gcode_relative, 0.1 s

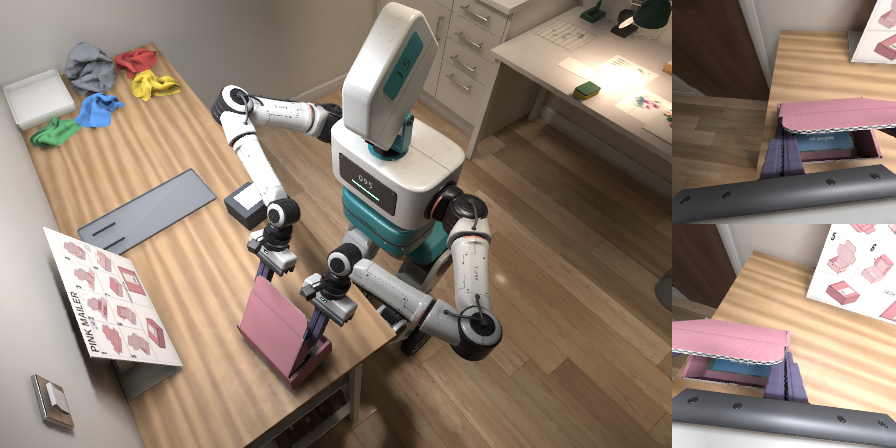R 507 -36 149, 50 3 -86, 5 -100 -1, 2. L 492 155 147, 50 4 -86, 10 -99 2, 2. Base. Camera 688 494 1157, -39 -44 -81, -73 69 -3

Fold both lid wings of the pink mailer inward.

T1 G91 G1 X0.0 Y0.0 Z0.0 A0.0 B0.0 C0.0 S0.3
T2 G91 G1 X-0.9 Y0.0 Z-0.1 A0.0 B0.0 C0.0 S18.0
